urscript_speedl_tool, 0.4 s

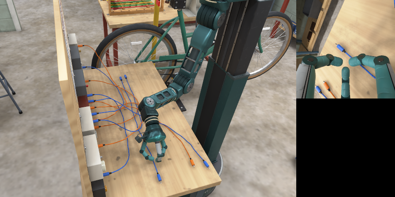R 77 888 606, 13 81 -57, -24 58 78, 16, tips 0 -16 137, 15 8 136, -14 8 137. Base. Camera 938, 3 66 75, 100 -5 0

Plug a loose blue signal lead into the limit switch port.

speedl(in_tool([-0.004, 0.002, 0.020, -0.10, -0.09, -0.04]), a=5)
rq_move(227)
set_thumb([0.000, 0.000, 0.000])
set_index([0.000, 0.000, 0.000])
set_middle([0.000, 0.000, 0.000])
set_base([0.000, 0.000, 0.000])
